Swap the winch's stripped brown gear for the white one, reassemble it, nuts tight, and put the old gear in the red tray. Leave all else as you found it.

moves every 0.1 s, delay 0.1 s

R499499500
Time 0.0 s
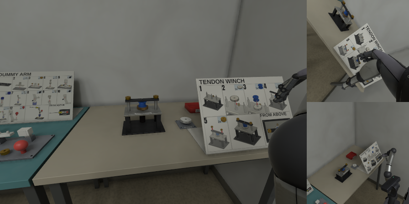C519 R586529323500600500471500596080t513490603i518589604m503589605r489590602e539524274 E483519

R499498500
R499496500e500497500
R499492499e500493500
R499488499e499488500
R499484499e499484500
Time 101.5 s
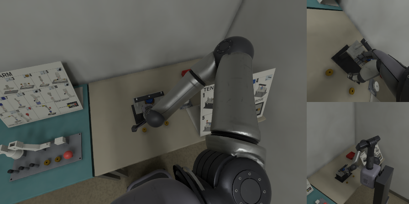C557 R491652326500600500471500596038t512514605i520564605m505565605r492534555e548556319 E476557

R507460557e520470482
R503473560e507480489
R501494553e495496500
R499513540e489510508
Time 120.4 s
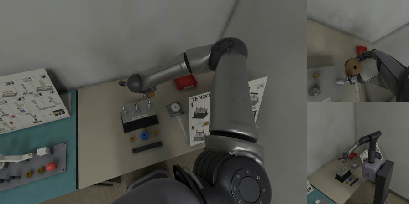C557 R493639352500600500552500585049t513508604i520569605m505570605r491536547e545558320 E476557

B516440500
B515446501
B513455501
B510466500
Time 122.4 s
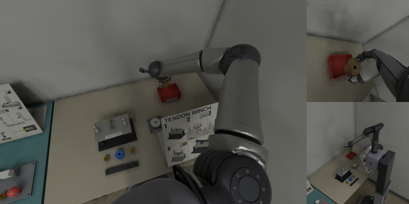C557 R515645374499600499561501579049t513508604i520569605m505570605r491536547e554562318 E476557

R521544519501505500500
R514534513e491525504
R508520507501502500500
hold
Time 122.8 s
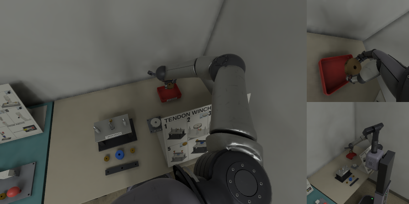C557 R524660382500600500566501576049t513508604i520569605m505570605r491536547e551570320 E476557

hold
hold
hold
R500508499
R500517500
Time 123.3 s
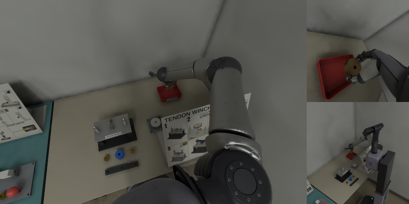C557 R525662383500600500566500575049t513508604i520569605m505570605r491536547e550572320 E476557

R500530500
R500538501
R499540500
R500536499
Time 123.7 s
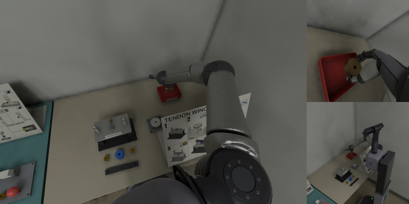C557 R525668383500600500566500575049t513508604i520569605m505570605r491536547e547577321 E476557

R499528499
R500521498
R499512499
hold
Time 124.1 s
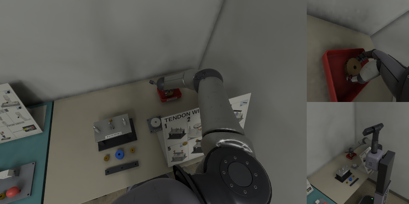C557 R525680383500600500566500575049t513508604i520569605m505570605r491536547e542585320 E476557

hold
hold
R500499499
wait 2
R500499499500502499500t500514499i499493500m500494500
R500499499500503499500t500505500i500498500m500498500
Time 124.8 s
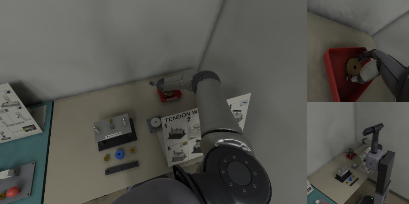C557 R525682383500600500566500575049t513508604i520569605m505570605r491536547e541586320 E476557

R499499499500505500500t500499500i500501500m500501500
R499498499500505500500t500498500i500502500m500502500
R499489499500505500500t500497500i500503500m500503500
R499477499t500496500i500504500m500504500
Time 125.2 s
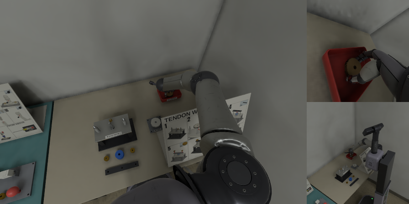C557 R525682383500600500569500573052t512506605i520571605m505571605r491536547e540586320 E476557

R499462498500504500500t500495500i500506500m500505500r500499504
R498453494500505500500t500497500r501498505
R492457479500511500500r501498506
R484466461500517500500r500499505e512475499
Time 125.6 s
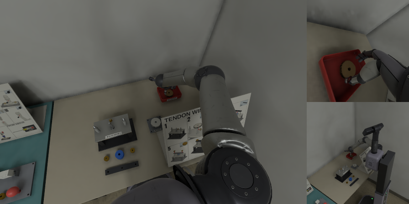C557 R525675383500600500572500569061t512502605i520576605m505576605r491536548e544580321 E476557

R477481445499523500500
R473492436499525500500r500500502
R472500432499526499500
R471503431500527499500r500500501
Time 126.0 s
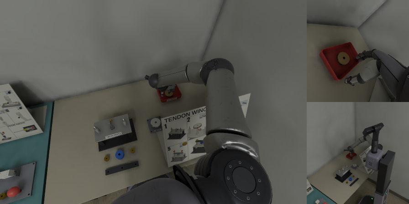C557 R519665369499600500586500552064t512501605i520578605m505577605r491534554e546574321 E476557

R471504430500527499500r500500501
R471504431500527500500
R472504432499526500500
R474504436499525500500
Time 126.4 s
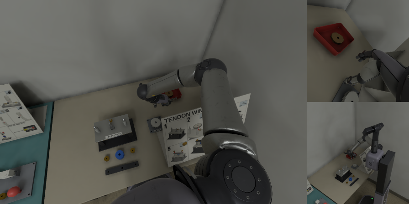C557 R510666347500600501597500525064t512501605i520578605m505577605r492534555e541575322 E476557

R478504447499520500500
R483503460499515499500
R490501476500509500500
R495500487
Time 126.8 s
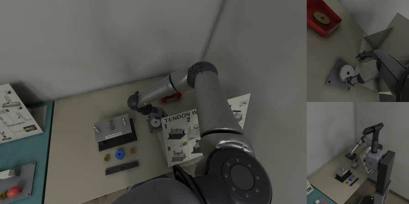C557 R502668330500600500600500501064t512501605i520578605m505577605r492534556e536578322 E476557

hold
hold
hold
hold
R500507501t500496500i499504500m500505500
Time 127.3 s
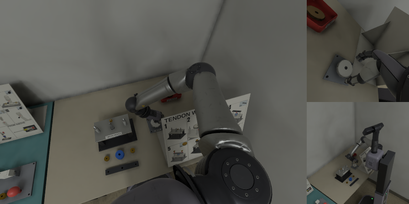C557 R501668327500600500600500497064t512501605i520578605m505577605r492534556e535579322 E476557

R501515503
R502522503e497517498
R502525503i500501500e495518498
R502524501e494516498
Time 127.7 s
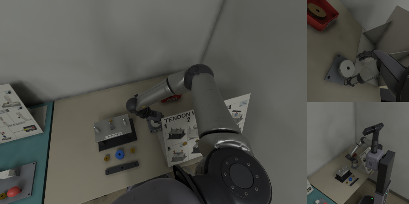C557 R502672328500600500600500497071t512497604i520581605m505581605r492534556e534581322 E476557

R501520500500499499500e493512498
R500512499e497510498
Re498505499
R500501500500500500500
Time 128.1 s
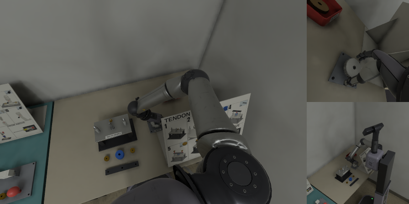C557 R502678328500600500600500498072t512497604i520582605m505582605r492534556e532586321 E476557

hold
hold
R499499499
Rt501508500i500492500m500492500
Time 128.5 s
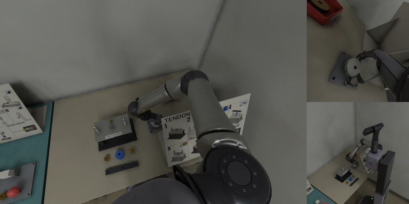C557 R502679328500600500600500498072t512497604i520582605m505582605r492534556e532586321 E476557

Rt501512500i500488500m500488500
Rt500511500i500489500m500488500
Rt500511500i500489500m500488500
Rt500503500i500499500m500499500
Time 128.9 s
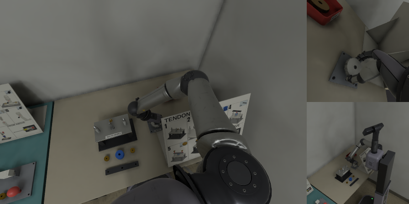C557 R502679328500600500600500498053t513506605i520572605m505572605r492534556e532586321 E476557

Rt501510500i500498500m500498499r500500498
Rt501517499i499495500m500496499
Rt501517498i499493499m500493498r500500497
R500497499t501517498i499490499m500491498
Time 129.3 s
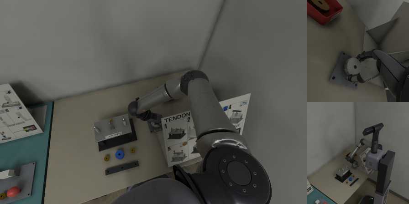C557 R502679328500600500600500498050t513509605i520571606m505571605r492534554e532586321 E476557

R500492499m500490498r500500498
R500483499r500500498
R499473499m500491499r500500498
R499462499
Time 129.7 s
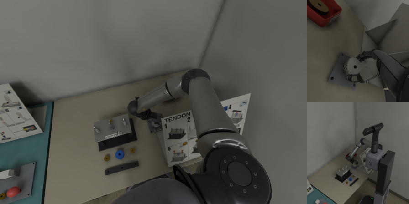C557 R502676328500600500600500498049t513508605i520571605m505570605r492534551e533585321 E476557

R499452499t500517498r500500498
R500445499
R500441499
R500441499r500501498
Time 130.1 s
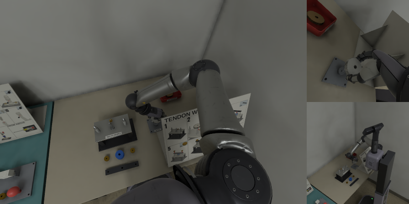C557 R502661328500600500600500498049t513509605i520571605m505570605r492534549e537576322 E476557

R499442499
R499450499e510469497
R499460499e507472496
R499473499t501517498r500501499
